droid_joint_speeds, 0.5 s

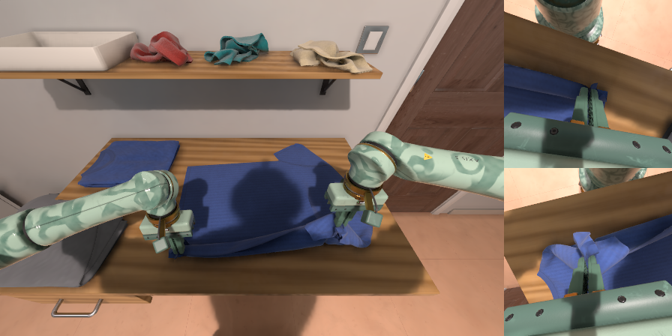R joints 90 55 -91 121 -128 105 -149, 402 -230 902, -8 0 -100, -2 100 0, 4. L joints 59 48 -70 118 114 -118 111, 363 199 828, -20 -2 -98, -8 100 0, 4. Torso joints 294. Base. Head 0 45. Camera 165 0 1332, 71 0 -70, 0 -100 0

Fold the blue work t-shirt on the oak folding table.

[-0.10, -0.20, -0.04, -0.41, -0.03, -0.17, -0.12, 0.99, 0.02, -0.10, 0.01, -0.31, 0.10, -0.02, -0.19, 0.97, 0.000, 0.000, 0.000, 0.000, 0.00, 0.00]
